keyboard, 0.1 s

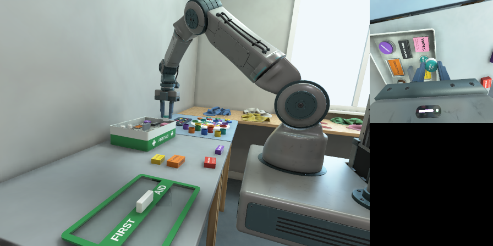R -77 174 984, 1 100 0, 93 -1 -36, 31. Base. Camera 1097, 1 20 98, 100 -6 0

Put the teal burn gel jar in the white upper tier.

> a6 f3 x3
